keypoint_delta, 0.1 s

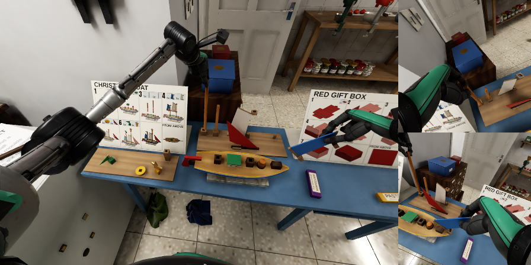R 361 358 314, -39 91 13, 11 -10 99, 0, tips 15 39 124, 24 51 125, 6 53 125, -10 43 56, -22 42 51. L 25 321 555, 25 97 2, -10 4 -99, 1, tips 15 -34 124, 17 -56 126, 6 -44 68, -10 -40 60, -21 -40 54. Base. Head 12 45. Camera 632, 0 73 68, 100 1 0

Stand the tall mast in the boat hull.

R500500500t503518493i497490496m500491496r500500500l501499501 L522477457498501505498501496t501488496i502513495m500500498r500499498l500500498 B500500500
